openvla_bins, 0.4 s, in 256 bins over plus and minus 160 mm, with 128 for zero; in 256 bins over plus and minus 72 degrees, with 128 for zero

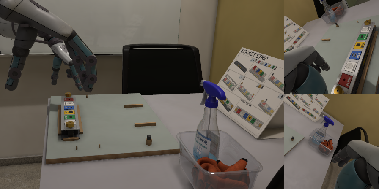R -181 -26 621, -5 95 31, 97 -3 24, 119, tips 21 -14 152, 30 130 154, 6 130 155. L -310 -44 1309, -3 95 30, -89 -17 43, 84, tips 22 14 152, 22 -125 154, 8 -54 93. Base. Camera 487, 5 -95 -31

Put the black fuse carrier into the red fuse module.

128 128 128 128 128 128 255 128 128 128 128 128 128 128 128 128 139 127 115 130 125 126 145 128 118 129 128 137 130 128 128 128 128 128 128
